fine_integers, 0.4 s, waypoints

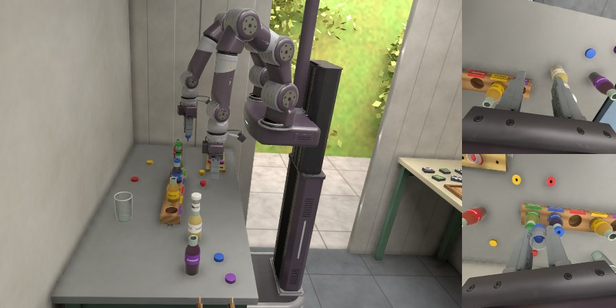R 389 -41 252, -1 -1 -100, -29 96 -1, 25. L 280 300 224, -1 0 -100, 1 100 0, 44. Base. Camera 334 1348 744, -9 -92 -39, -99 7 8
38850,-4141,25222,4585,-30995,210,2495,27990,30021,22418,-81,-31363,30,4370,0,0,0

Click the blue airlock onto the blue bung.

42644,777,22580,545,-31338,91,50,27996,30026,22415,-81,-31356,45,4370,3,-3,0
